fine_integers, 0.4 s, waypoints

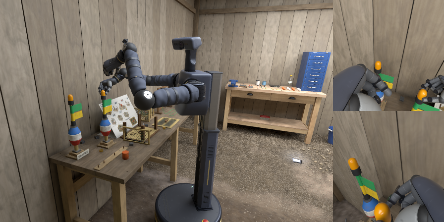R 617 -102 1148, 14 70 -70, 99 -17 3, 10, tips 19 30 124, 17 65 125, 6 45 63, -10 42 56, -22 42 51. L 537 54 1294, 6 -64 -77, -100 -9 0, 19, tips 15 -23 125, 15 -72 126, 6 -43 74, -10 -40 66, -22 -40 59. Base. Camera 376 1264 1428, -14 -95 -29, -99 14 2
61694,-10206,114785,-19197,-16409,-8295,1033,1928,2962,12373,1668,6505,12515,632,4484,6256,-1025,4192,5632,-2164,4152,5138,53667,5433,129417,19084,-17423,6931,1942,1511,-2297,12464,1522,-7164,12605,609,-4313,7417,-967,-4021,6578,-2171,-3953,5930,0,0,0

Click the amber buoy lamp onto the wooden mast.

61884,-10243,114759,-19262,-16347,-8050,0,1900,6080,11045,2105,3213,10991,632,4436,6280,-1001,4177,5646,-2103,4108,5179,53943,5387,129305,19086,-17411,6906,1946,1524,-2289,12465,1514,-7171,12596,571,-4323,7392,-971,-4018,6587,-2156,-3955,5935,-1,-1,0
